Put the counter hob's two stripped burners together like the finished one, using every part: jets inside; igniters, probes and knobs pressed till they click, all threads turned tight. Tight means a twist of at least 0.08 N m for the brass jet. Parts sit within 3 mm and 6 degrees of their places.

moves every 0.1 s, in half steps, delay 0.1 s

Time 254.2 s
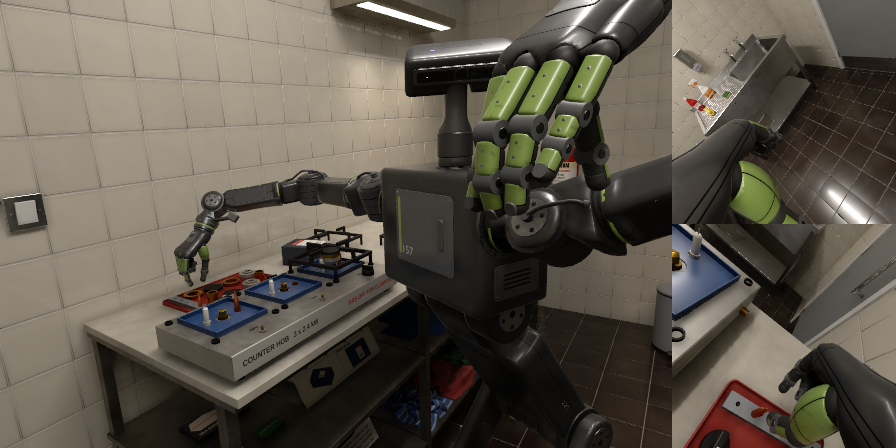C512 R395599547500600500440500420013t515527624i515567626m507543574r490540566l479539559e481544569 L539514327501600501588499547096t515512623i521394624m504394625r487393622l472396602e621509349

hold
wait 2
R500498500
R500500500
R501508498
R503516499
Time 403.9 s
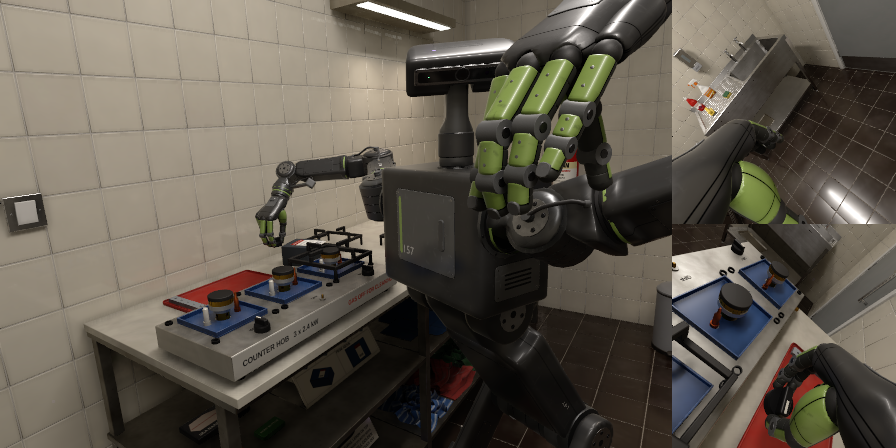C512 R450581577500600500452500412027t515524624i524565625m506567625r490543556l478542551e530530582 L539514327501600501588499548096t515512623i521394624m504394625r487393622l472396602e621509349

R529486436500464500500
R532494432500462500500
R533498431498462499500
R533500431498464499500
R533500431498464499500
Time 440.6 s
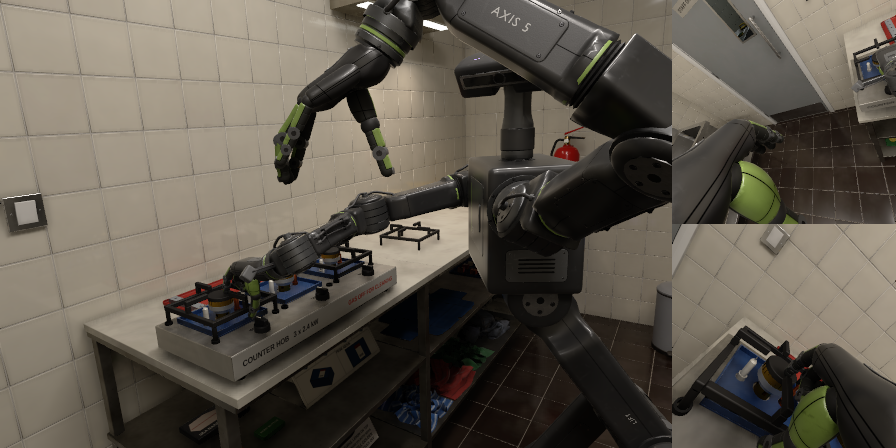C512 R441592483466590528430456556051t515502624i515592626m506544574r490540565l478539559e518555519 L501514383501600500599499486096t515512623i521394624m504394625r487393622l472396602e581509353

R502494504
R502480504
R502462504
R506448506499496502500
R505446510501490503500
R504456519502480501500
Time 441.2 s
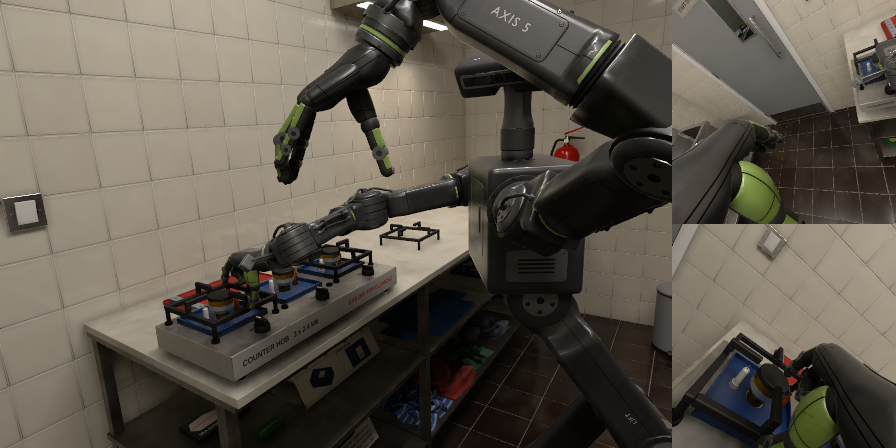C512 R441584483465589527429455555051t515502624i515592626m506543574r490541566l478539559e517550524 L501514383501600500599499486096t515512623i521394624m504394625r487393622l472396602e581509353

R505472525500470500500
R507484533500466500500e497488586
R510490537500466500500
R510494540498466499500
R510494540498466499500
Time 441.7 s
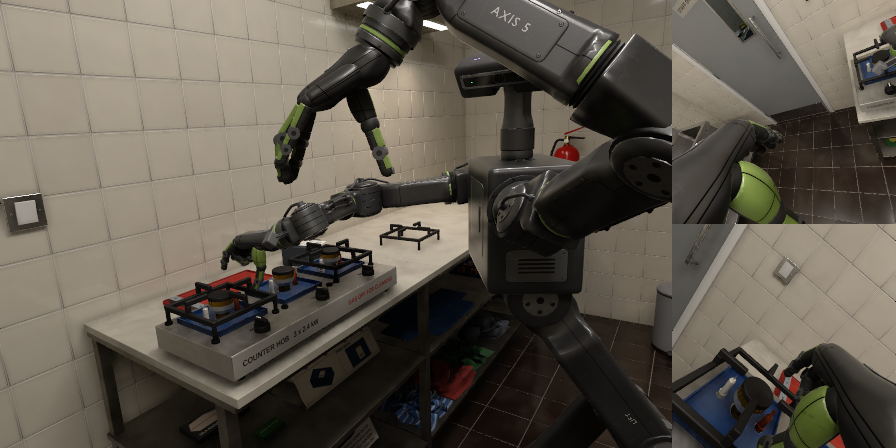C512 R442579491458589517417455533051t515502624i515592626m506543574r490541566l478539559e517548547 L501514383501600500599499486096t515512623i521394624m504394625r487393622l472396602e581509353

R510494540500466500500
R511496543500466500500
R510496544500466500500
R508496543499466502500
R508496536499470502500e529492562
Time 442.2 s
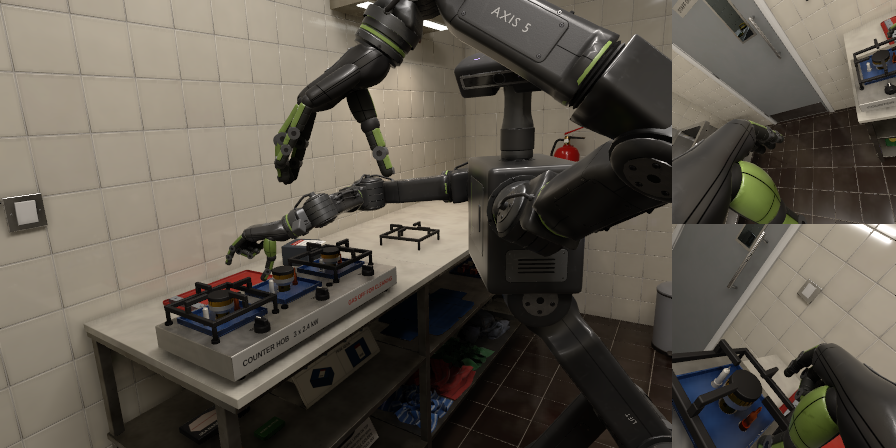C512 R443578501455589503411455505051t515502624i515592626m506543574r490541566l478539559e524549569 L501514383501600500599499486096t515512623i521394624m504394625r487393622l472396602e581509353

R508496531500476500500
R507496523500482500500
R504496517497486501500
hold
R502498504500498500500
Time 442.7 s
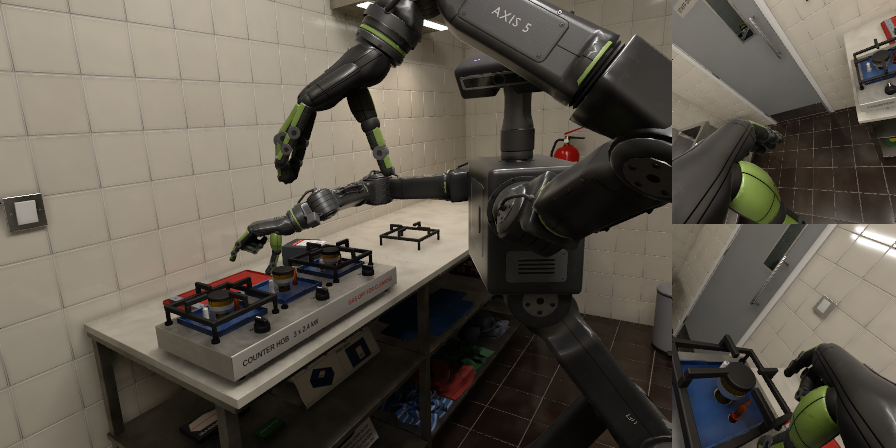C512 R444578507455589494412454489051t515502624i515592626m506543574r490541566l478539559e529548578 L501514383501600500599499486096t515512623i521394624m504394625r487393622l472396602e581509353

hold
hold
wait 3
R501500503
hold
hold
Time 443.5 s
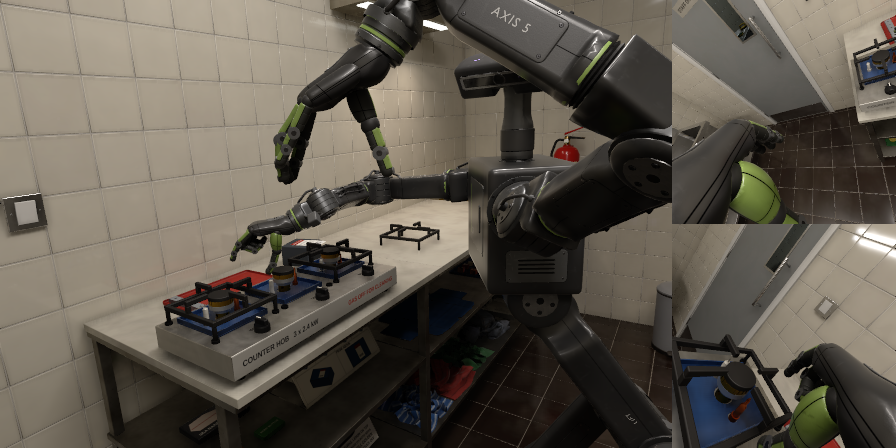C512 R444578507455589494412454489051t515502624i515592626m506543574r490541566l478539559e529548578 L501514383501600500599499486096t515512623i521394624m504394625r487393622l472396602e581509353

hold
B500498498
B499493493
B496485485
B494475476
B492466468
